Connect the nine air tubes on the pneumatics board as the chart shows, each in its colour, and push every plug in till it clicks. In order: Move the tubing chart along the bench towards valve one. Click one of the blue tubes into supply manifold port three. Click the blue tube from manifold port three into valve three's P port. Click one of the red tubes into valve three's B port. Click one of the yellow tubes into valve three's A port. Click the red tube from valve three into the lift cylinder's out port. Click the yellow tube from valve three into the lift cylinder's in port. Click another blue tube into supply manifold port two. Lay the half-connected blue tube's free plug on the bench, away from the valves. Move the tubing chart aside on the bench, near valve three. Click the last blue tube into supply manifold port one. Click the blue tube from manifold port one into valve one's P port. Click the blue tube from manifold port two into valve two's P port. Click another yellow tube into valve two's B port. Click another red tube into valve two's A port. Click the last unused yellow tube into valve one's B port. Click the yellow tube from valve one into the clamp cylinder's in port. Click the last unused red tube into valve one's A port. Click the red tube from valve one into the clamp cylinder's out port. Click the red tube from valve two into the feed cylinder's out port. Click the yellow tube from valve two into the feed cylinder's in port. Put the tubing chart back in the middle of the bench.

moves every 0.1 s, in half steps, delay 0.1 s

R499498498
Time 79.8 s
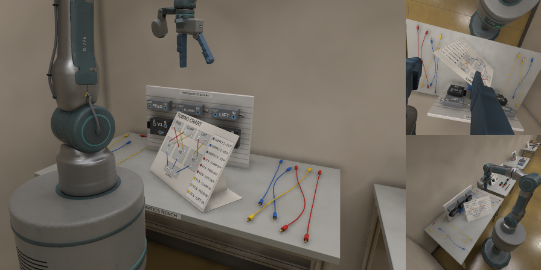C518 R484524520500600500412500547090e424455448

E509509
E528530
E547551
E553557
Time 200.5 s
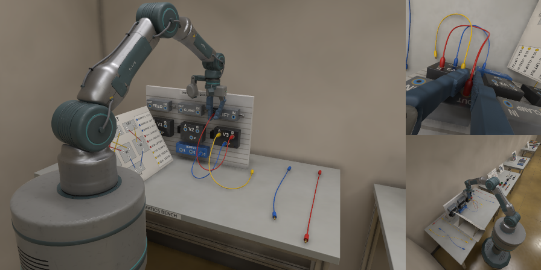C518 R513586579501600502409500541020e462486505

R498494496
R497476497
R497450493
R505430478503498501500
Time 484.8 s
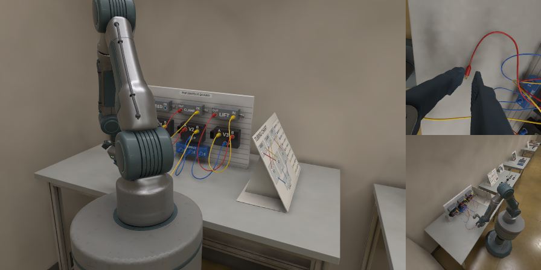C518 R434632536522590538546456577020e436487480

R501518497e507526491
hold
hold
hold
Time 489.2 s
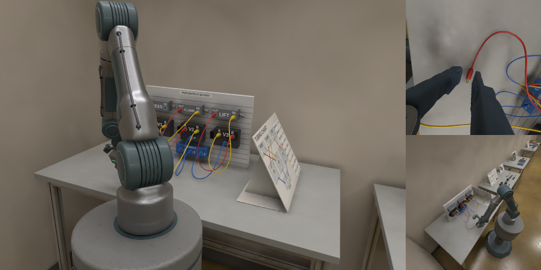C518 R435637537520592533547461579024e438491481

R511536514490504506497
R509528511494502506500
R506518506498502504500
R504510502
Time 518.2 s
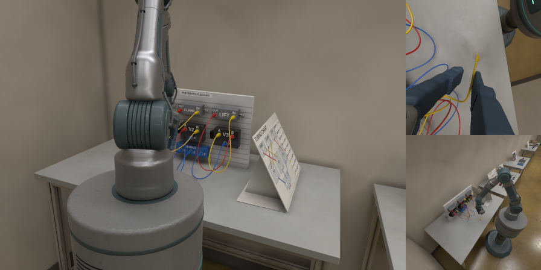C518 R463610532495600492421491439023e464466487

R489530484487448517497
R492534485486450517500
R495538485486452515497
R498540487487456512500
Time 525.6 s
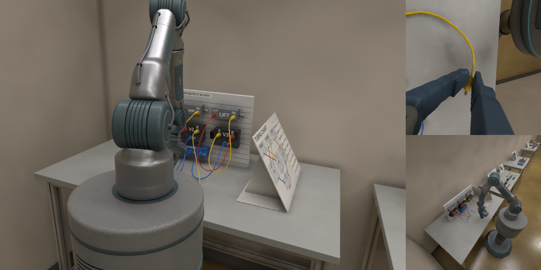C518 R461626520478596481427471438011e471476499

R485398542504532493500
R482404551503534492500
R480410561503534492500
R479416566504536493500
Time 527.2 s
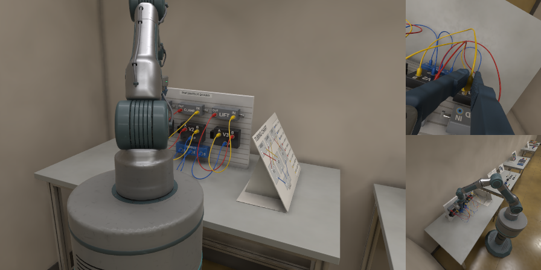C518 R448579588498600499406498534011e457475499

R515522554503512497500
R515518535
R509510516502500499500
R503502503
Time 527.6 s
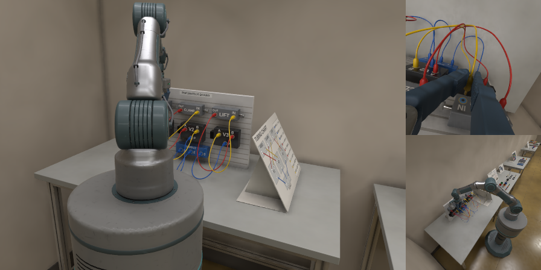C518 R451584600500600500409500541011e457487510

hold
hold
hold
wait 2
R505498502501498502500
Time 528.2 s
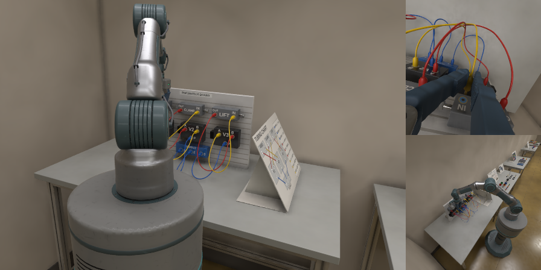C518 R451584600500600500409500541011e457487511

R509498509503498501500
R509498511502498499500
R506498508
R504498505
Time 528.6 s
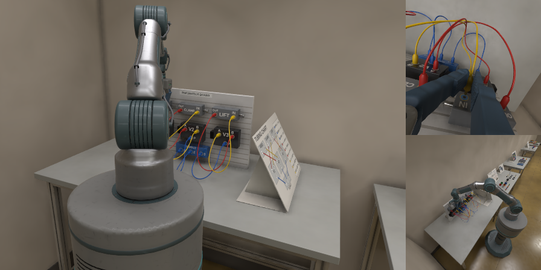C518 R452584602500600501408500540011e457489512

R504496505
R506494504
R505496502
hold
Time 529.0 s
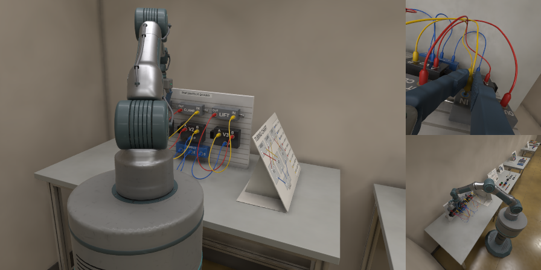C518 R453584604500600501408500540011e458490513

R502498499500500500497
R502498499500500500497
hold
R501498497500500500497
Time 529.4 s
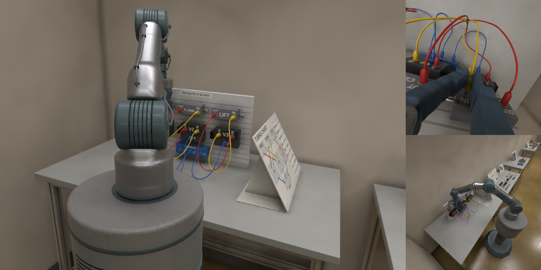C518 R453584604501600501408500540011e458490513

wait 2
R503498501501500502497
R503500503
R504500505500500500497
R505500507
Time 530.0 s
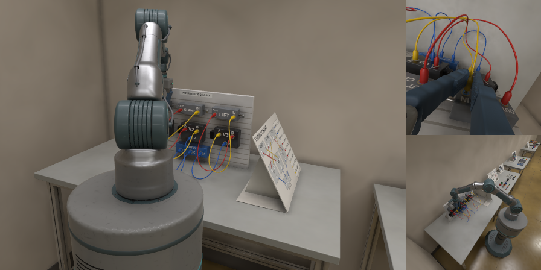C518 R453584605500600501408500540011e458491514

R504500505500500500497
hold
hold
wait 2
R501498497
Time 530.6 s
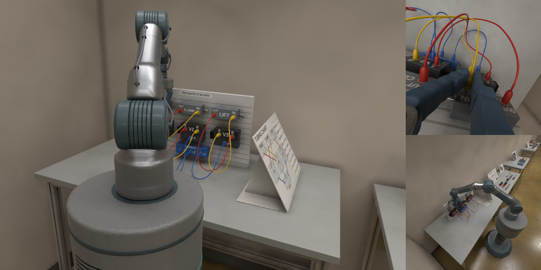C518 R454584605500600500408500540011e458492514

hold
R501498497500500500500
hold
R500496496
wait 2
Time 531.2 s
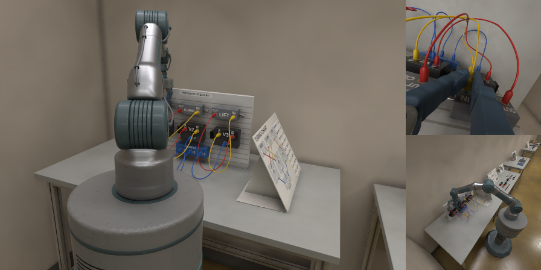C518 R454584605500600500408500540011e458491514

hold
R500496496500500500507
hold
hold
hold
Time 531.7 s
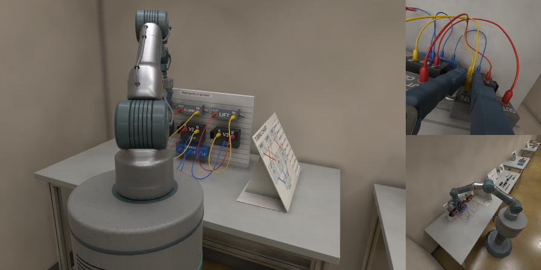C518 R453584605500600500408500540018e458491514

R501500497502500499500
R500506500507500497500
R500510500513500494500
R499510498515502495500
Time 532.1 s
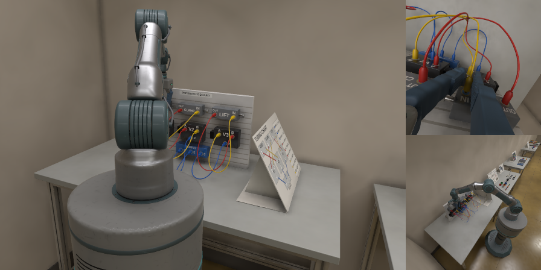C518 R453585605502600504408500540018e457489512

R500506496512502497500
R500502496505500498500
hold
R501498497502500499500
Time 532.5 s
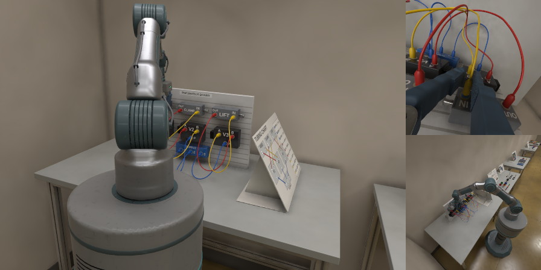C518 R453587605504599510409500541018e456487510

R501496497502500499482
hold
hold
hold
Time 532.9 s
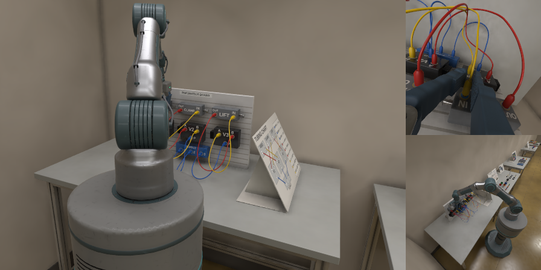C518 R453587605505599511409500541012e456487510

hold
R501494497495500502500
R502490495484500507500
R504492498485500507500
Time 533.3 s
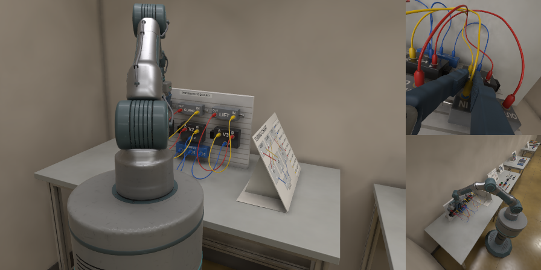C518 R453586605503600507409500541011e457490512

R504494505
R507496510500500500500
R508496514
R510496517
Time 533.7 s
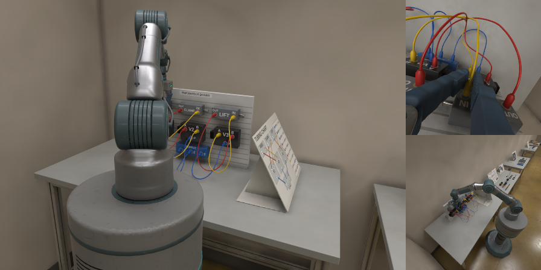C518 R453586605501600501409500541011e458493515

R511494519
R511494519
R509492514
R508490512
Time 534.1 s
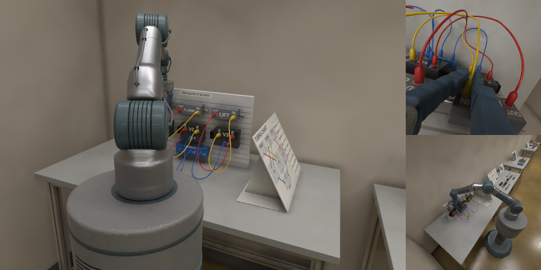C518 R454587606501600501409501542011e458494516

hold
R507490510
R504490505
R503490503
hold
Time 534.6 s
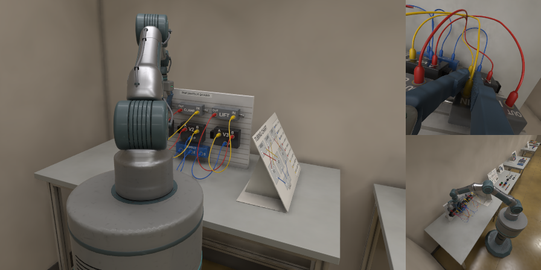C518 R454587606501600501409500542010e458494516

hold
R502490499
R500490496
hold
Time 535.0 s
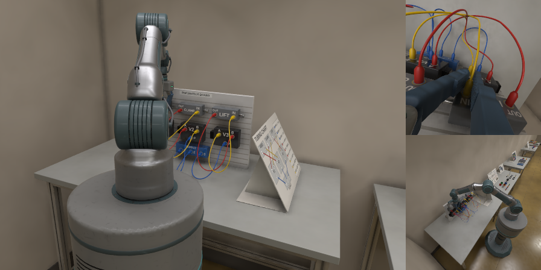C518 R454587606501600501409500541010e458493515

R500490496502500499510
hold
hold
R502498495
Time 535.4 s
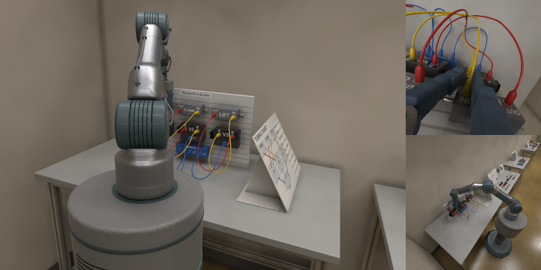C518 R454586606501600502409500541021e458492514

R500494496
R500474496
R499450494501498502500
R502432490502488504500
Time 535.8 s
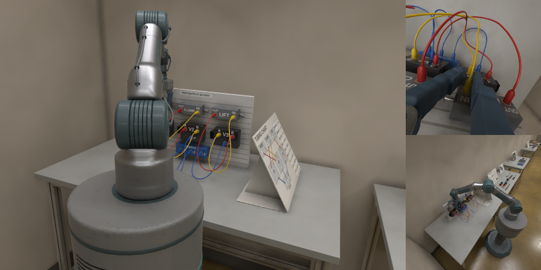C518 R454582606501600502409500541021e458490513

R510426484502478504500
R526430479500466506500
R541442471501454508503
R551454467500450508500
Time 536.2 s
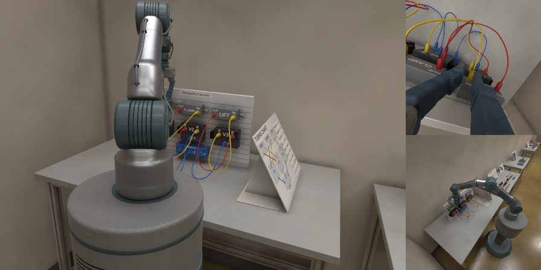C518 R456569603498600503403497526021e460485508

R557460464499450508500
R557468464499450508500
R559472461498450508500
R559476463497448508500
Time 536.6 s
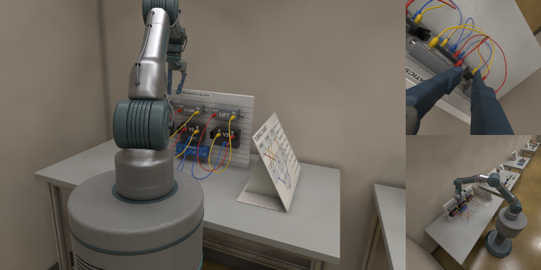C518 R469560595490599500402490483024e469478502

R561478462496448509500
R561482461495450509503
R561484461495450507500
R561484461494448506500
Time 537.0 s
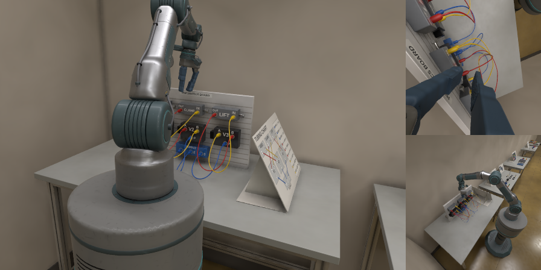C518 R483557587484598493417483447026e476477500

R561486462494448505500
R562490461493448505500
R563490462493448504500
R562492462492448503500
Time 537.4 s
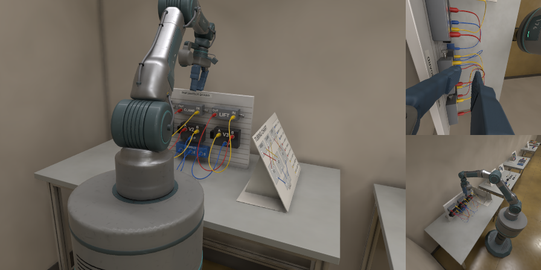C518 R496554580485597482445477420027e482479500

R562494463491448501503
R563494461489448501500
R565496462490450502504
R565496464492450500500
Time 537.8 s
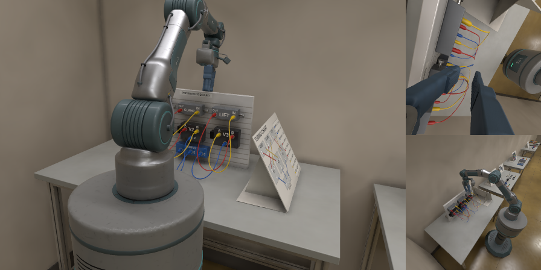C518 R510553572492595471480470407031e486481501

R564498462491448497500
R565498463492448497500
R565500463492448498500
R567502464493448495503
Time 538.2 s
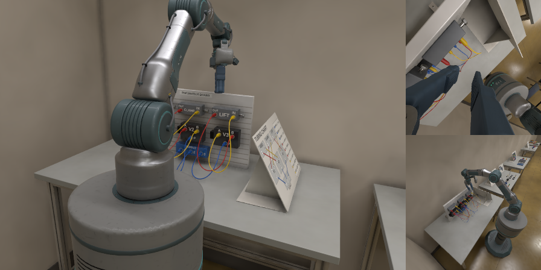C518 R522553565503594465512465407031e488480500

R568504464493448494500
R568504466494448494500
R570508465494448493500
R570510466495450493500
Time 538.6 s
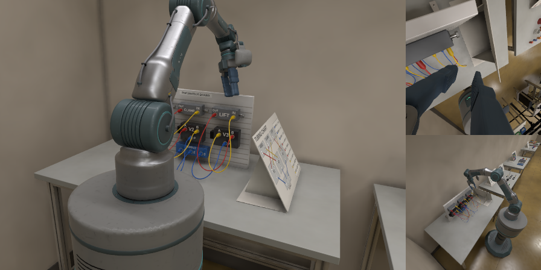C518 R537555558519591464546459421034e489477495

R570514466495450494500
R570520468495450493503
R566528470497450491500
R555534476498458491500
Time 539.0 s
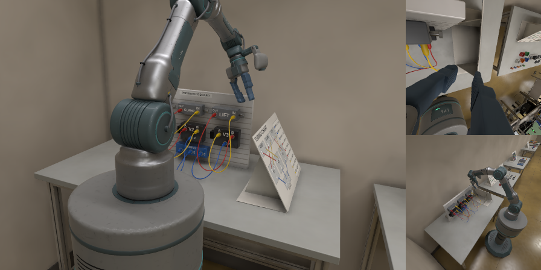C518 R555559550537588472572453449034e491471487

R544538483500468493500
R532540487500482496500
R522536489
R510522493502498499500
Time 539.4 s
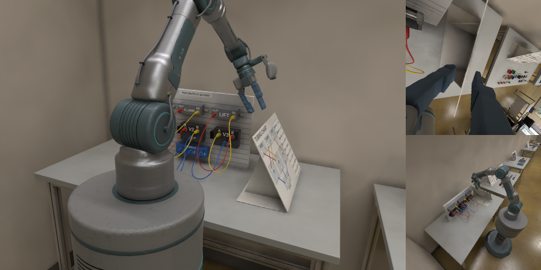C518 R564568547545586478579450465037e493471486

hold
hold
R497496499
hold
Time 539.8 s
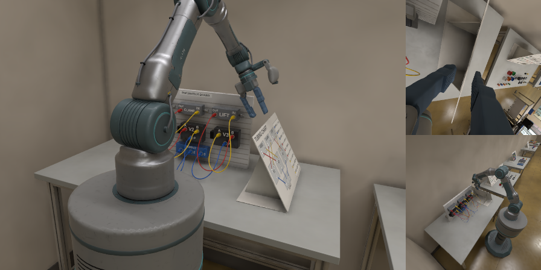C518 R565570546546587479579450465037e493471486

hold
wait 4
R497498497
hold
hold
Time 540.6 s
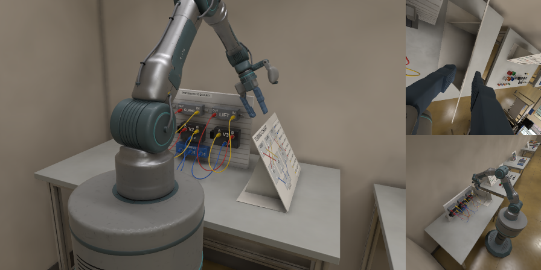C518 R565570546546587479579450465037e493471486

R499496498
hold
R502508495
R508528488
R516546482
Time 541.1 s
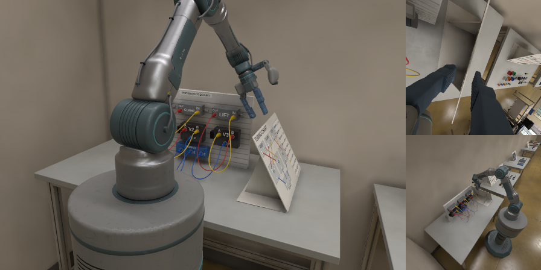C518 R565572546546586479579450465037e493471486

R522558481
R518556485
R506542493
R495526498502500499464
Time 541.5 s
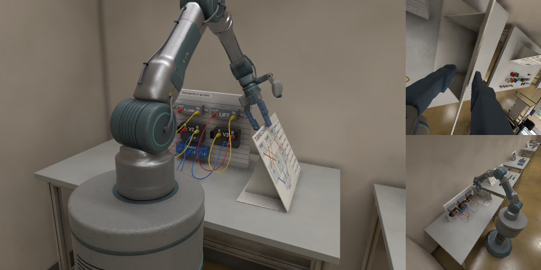C518 R570584543545587479579450465036e498475489

R494510501
R495502498
hold
R497500499
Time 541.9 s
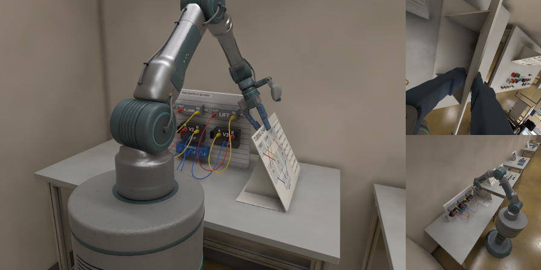C518 R569586543546586480579450464005e498476490

hold
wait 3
R497484499
R497470499
R495462494500504500500
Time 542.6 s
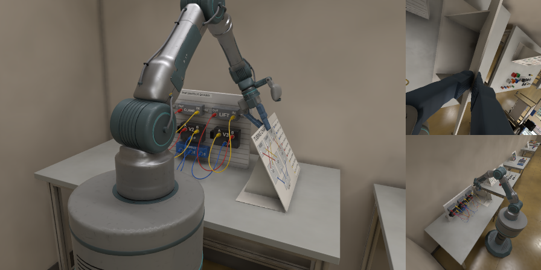C518 R569586543546587480579450464002e498476490

R491464489499510498500
R486472484499514498500
R485480483499518498500
R483486477500520500500
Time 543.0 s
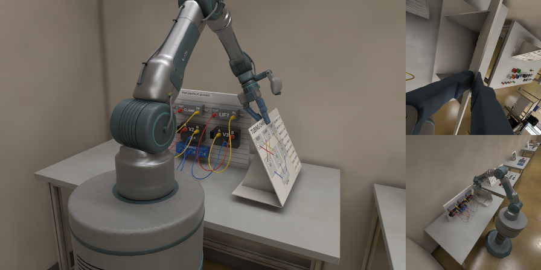C518 R567579540543587476576450458002e496473487

R481492476502522499500
R481494474501524497500
R478496472499526498500
R477496470497528500500
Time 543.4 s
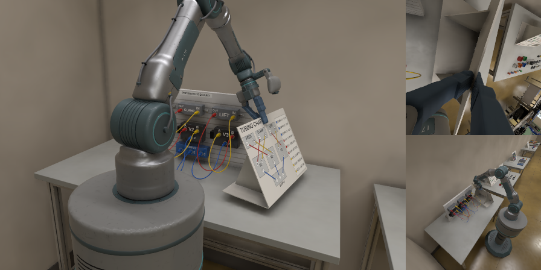C518 R563578536539587470568450447003e496472486

R477496467499528498500
R475496466500530500500
R472496463500532500500
R471496463498532499500
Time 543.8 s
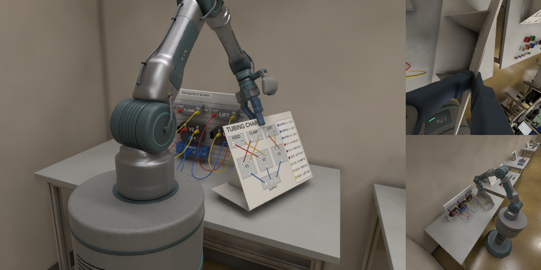C518 R558578529531587461555450433003e496472486

R471496462498532499500
R468496461500534500500
R466496461500534500500
R463496459498532499500
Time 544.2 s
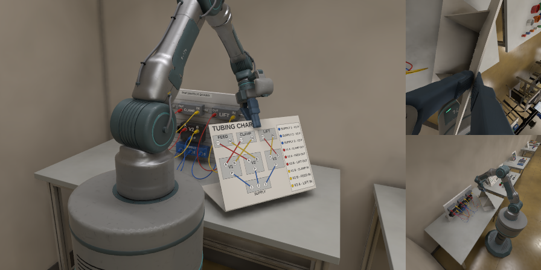C518 R551578520519587455533451420003e496470483

R462496460498532499500
R459494462498534499500
R457496463498534500500
R453498466498532500500
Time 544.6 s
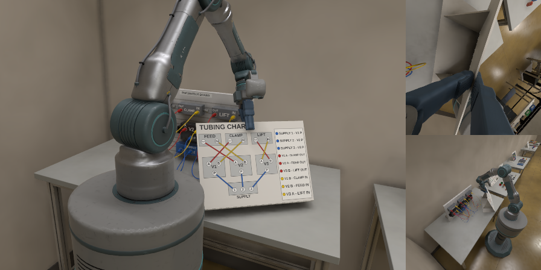C518 R544578513508587451514451414003e495468480

R449496467498532500500
R445494468498532500500
R443494472500532500500
R438496476500530500500
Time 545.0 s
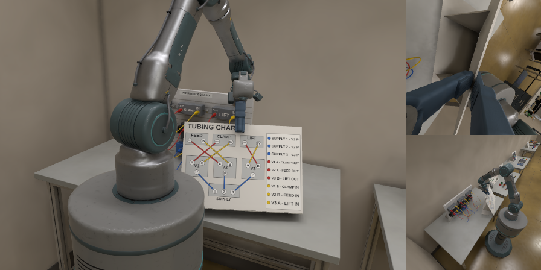C518 R532578505494587451490450414003e492464474

R432496480498530500500
R427496491498528500500
R423496501498526501500
R422502512498524501500
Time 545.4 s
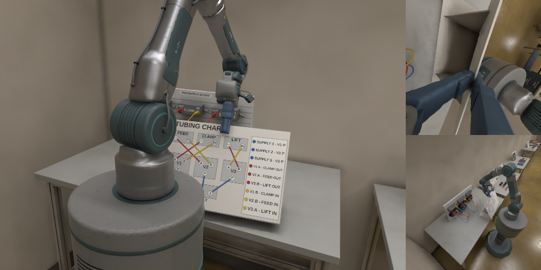C518 R517578502483587454470451418003e487461471

R423508522498522501500
R429516532498520501500
R436524537500518500500
R445526541501516502500
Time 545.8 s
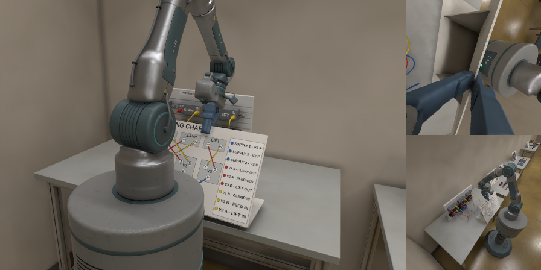C518 R501581508476587456457450425003e484462475

R452524545501514502500
R463516550500512500500
R473508552500508500500
R488502555501506502500
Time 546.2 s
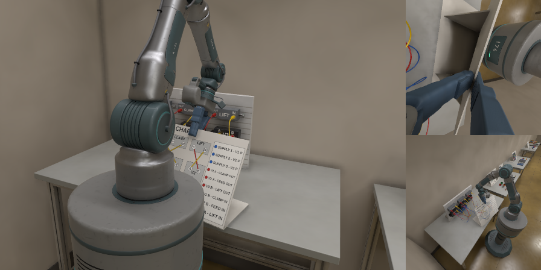C518 R492586517472587459450450429003e483464480

R502498553
R511498549500502500500
R514498542500502500500
R515498536
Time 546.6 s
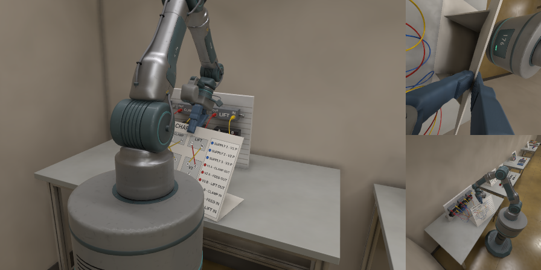C518 R492586530470586459448450431003e485470489

R515498534
R515496529
R511498524
R509498518
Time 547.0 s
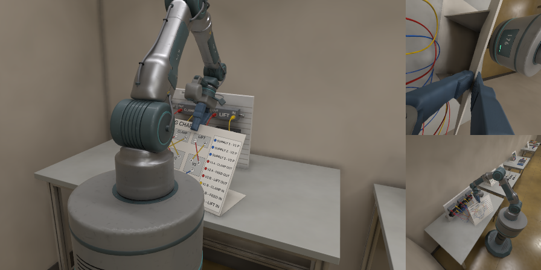C518 R495586537470586460448450431003e487474493

R507500515
hold
R501500502
hold
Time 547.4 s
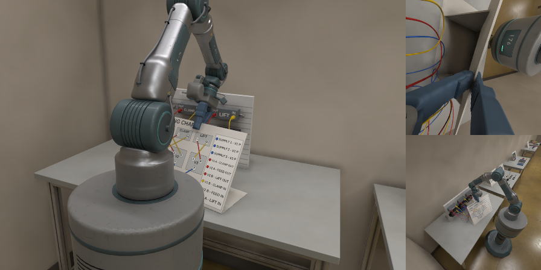C518 R496586540470586460448450431003e487476495

hold
R499498498
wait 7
R500498497500500500524
hold
hold
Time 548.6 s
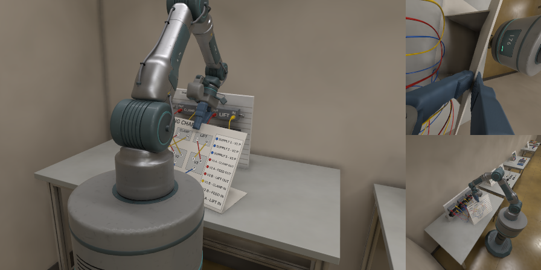C518 R496586540470587460448450431003e487475495

hold
hold
hold
R500492500
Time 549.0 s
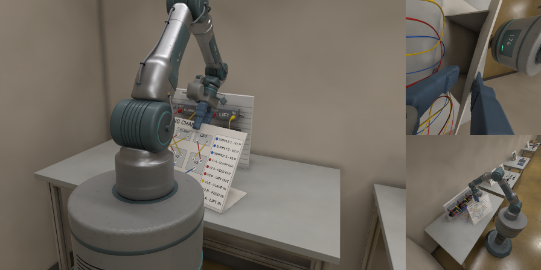C518 R496586540470587460448450431030e487475495

R504474502
R508452507503502500500
R511436517504508499500
R508430524509516495500
